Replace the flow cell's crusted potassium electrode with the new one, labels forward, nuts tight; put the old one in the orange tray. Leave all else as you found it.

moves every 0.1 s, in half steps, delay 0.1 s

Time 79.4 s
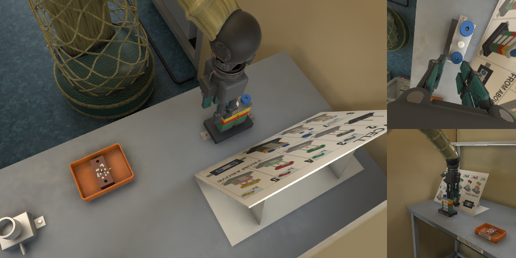C564 R528658340501600500548499412035e442549408

R542504510
R561502527
R576502536
R581502539
R585500540
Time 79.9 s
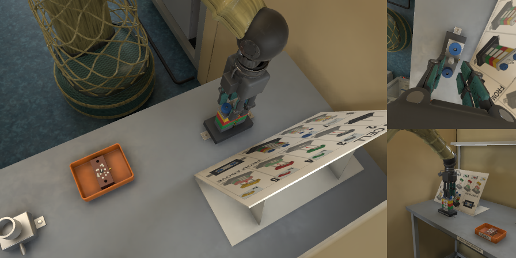C564 R540658345498600501548502412036e449556409

R568502530
R550502524
R526500528
R500502531
R473498513
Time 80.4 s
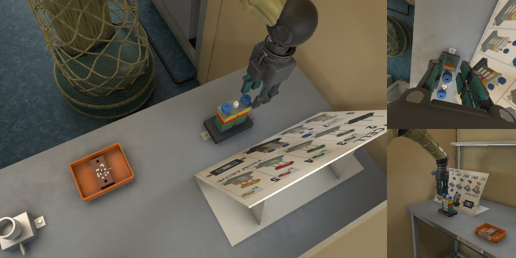C564 R553659353499600500548501412035e457561414

R456496489
R437498471
R425496468
R427496468e464476489
R432498468
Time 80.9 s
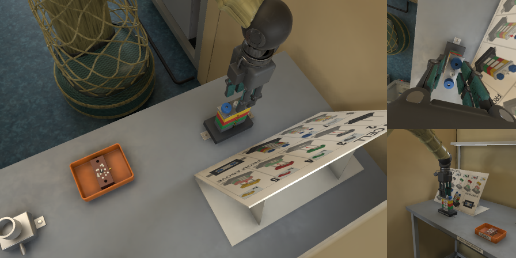C564 R541659349501600500548499412037e450553413

R456500474501500504500
R482502480502496506500
R504504491501482502503
R505500497501472502500
R500498500500480500500
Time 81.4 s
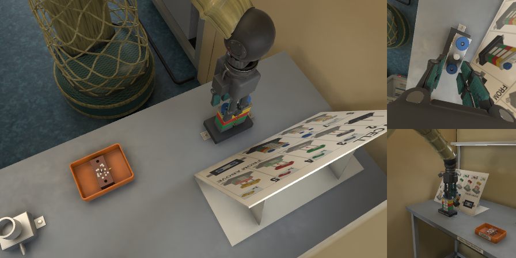C564 R534659343500600500556500417038e445552409

hold
R501500502
hold
hold
hold
R500500500500500500474
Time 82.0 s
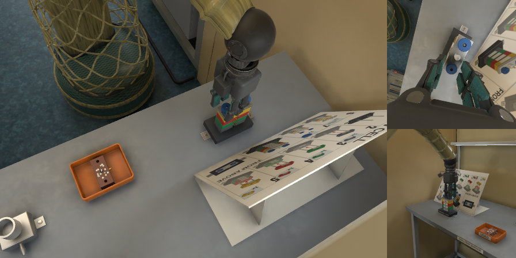C564 R534659343500600500561500421038e444552408

R500500500499502502500
R500498500501518502500
R501498502500534500500
R500498500500540500500
R501498502500540500500
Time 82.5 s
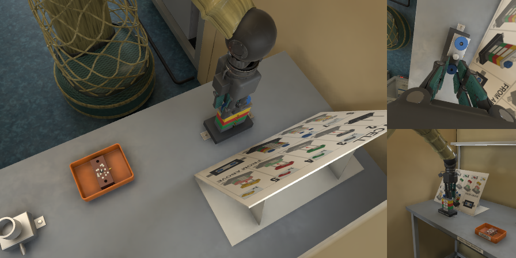C564 R534659343500600500547500412021e446552409

R501498502500526500500
hold
hold
R500498500500504500517
hold
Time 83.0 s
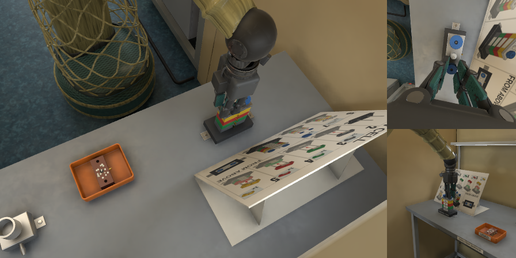C564 R534659343500600500535500406021e447552411

hold
hold
R501500502
R505500505500496500500
R515500510500488500500
